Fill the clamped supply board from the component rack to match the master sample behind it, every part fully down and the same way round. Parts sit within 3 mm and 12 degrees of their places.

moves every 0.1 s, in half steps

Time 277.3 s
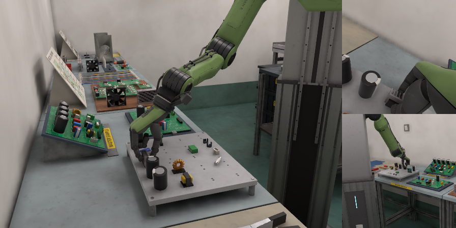C519 R484597446504599487404500472007t515532624i515563626m506544574r490540566e545538522

Rt502517494i503483494m500500497r500500497
Rt502519493i503482493m500500497r500500497
Rt502519493i503481493m500500497r500500497
Rm500500497r500500497
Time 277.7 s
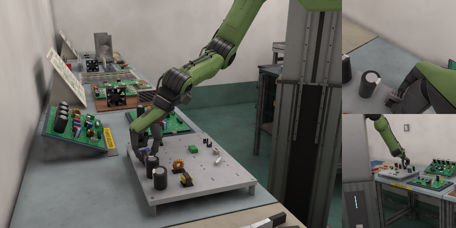C519 R484597446504599487404501472005t515533624i516562625m507544570r490540562e545538522

Rm500500497r500500497
Rm500500497r500500497
hold
Rm500500497r500501497
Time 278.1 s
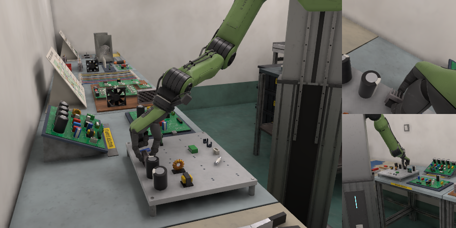C519 R484597446504599487404501472005t515533624i516562625m507544567r490541559e545538522

hold
R501496498m500500497
R501492498502500501500m500501498r500501499
R500486500
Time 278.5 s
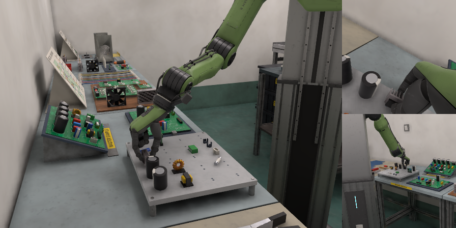C519 R484596446504599488404501471005t515533624i516562625m507545564r490542557e545538522

R500482500502500501500
R500474500504500501500m500500499r500501499
R501466498504500501500
R501464498503500502500
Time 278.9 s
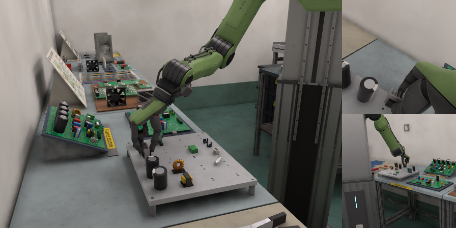C519 R484590446503599490404500472005t515533624i516562625m507545563r490543556e544538522

R501468498503500502500
R500476500
R501482498
R501490498
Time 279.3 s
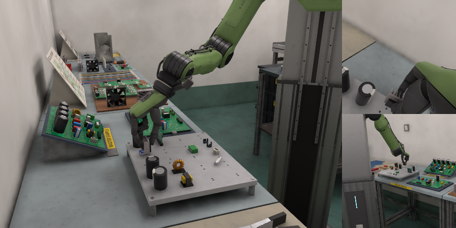C519 R484586446503600491404500472005t515533624i516562625m507545563r490543556e543537523

hold
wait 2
R500496500
R500488500e500490500
R500484500e500482500
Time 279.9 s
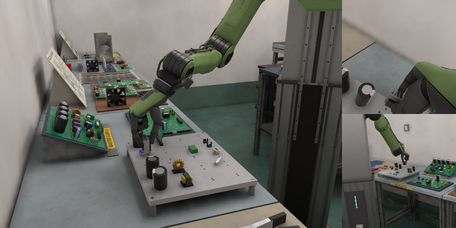C519 R484585446503600491404500472005t515533624i516562625m507545563r490543556e543537523

R500486500
R502496501
hold
hold
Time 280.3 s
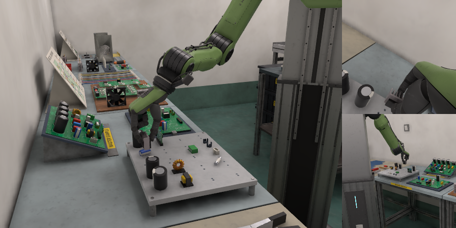C519 R484583446502600491404500472005t515533624i516562625m507545563r490543556e543535523

hold
R482492505501496506500
R460486514501494513500
R443484532502492518500t503519493
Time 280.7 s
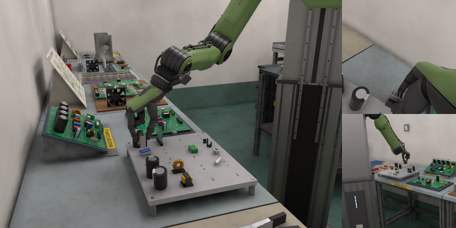C519 R480582447498600492405496470005t515533624i516562625m507545563r490543556e541534524

R438486555505490522500
R442490574506490523500
R451494585507490522500
R461502589508490517500
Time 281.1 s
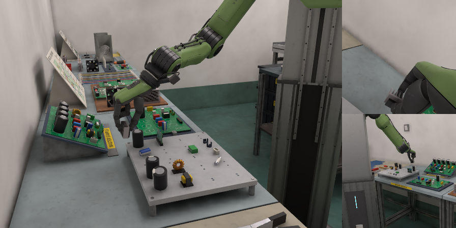C519 R468580461484599495409483462005t516533624i516562625m507545563r490543556e536530537

R469506587509490515500
R479506584508490513500
R486504579510490511500
R492506578512488508500
